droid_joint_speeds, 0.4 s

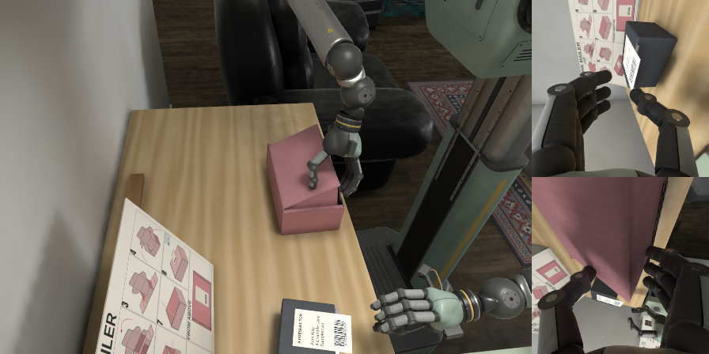R joints 74 13 -112 115 -51 -42 1, 366 79 138, 26 33 -91, -97 7 -25, 63, tips 0 -42 146, 23 40 147, 0 39 147, -23 39 147. L joints -16 63 -69 92 73 6 59, 368 420 112, 99 -7 -16, -16 4 -99, 24, tips 0 22 145, 23 -20 146, 0 -20 146, -23 -20 147. Torso joints 874. Base. Camera 682 701 852, -17 -68 -72, -98 21 3

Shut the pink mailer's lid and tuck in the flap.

[-0.01, 0.10, 0.16, -0.22, -0.03, 0.72, -0.09, 0.54, 0.000, 0.004, -0.002, 0.000, 0.000, 0.000, 0.000, 0.000, 0.000, 0.000, 0.000, 0.000, 0.00, -0.02, 0.03, -0.03, -0.03, 0.01, 0.01, 0.81, 0.000, 0.000, 0.000, 0.000, 0.000, 0.000, 0.000, 0.000, 0.000, 0.000, 0.000, 0.000, 0.000, 0.000, 0.000, 0.000]
